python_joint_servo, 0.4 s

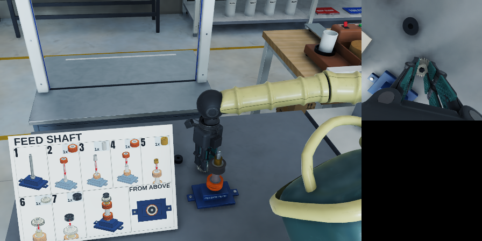R joints 131 59 50 120 -75 -78 52, 627 -305 38, 0 0 -100, 0 -100 0, 23. Torso joints 494. Base. Camera 42 306 850, 60 -51 -61, -62 -78 4
arm.servo_j([2.278, 1.025, 0.876, 2.086, -1.302, -1.353, 0.904])
arm.gripper.move(0.023)
torso.move(0.494)
base.move(0.000, 0.000, 0.000)

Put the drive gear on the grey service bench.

arm.servo_j([2.272, 1.026, 0.869, 2.089, -1.311, -1.340, 0.907])
arm.gripper.move(0.014)
